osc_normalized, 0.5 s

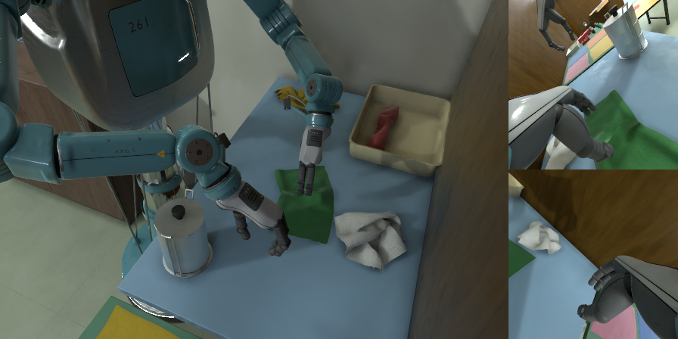R 531 -160 992, 0 0 -100, 97 25 0, 41, tips 15 19 124, 21 75 125, 4 75 125. L 456 118 883, 1 -1 -100, -48 88 -2, 69, tips 15 -5 124, 22 -89 125, 4 -89 125. Base. Camera 791 -495 1582, -45 55 -70, 77 63 0

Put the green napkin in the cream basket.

[0.000, 0.000, 0.000, 0.000, 0.000, 0.000, 0.15, 0.000, 0.000, 0.000, 0.000, 0.000, 0.000, 0.000, 0.000, 0.000, 0.007, -0.017, -0.176, 0.000, 0.000, 0.000, -0.51, 0.000, 0.011, 0.000, 0.000, -0.011, 0.000, 0.000, -0.009, 0.000, 0.000, 0.000, 0.000]
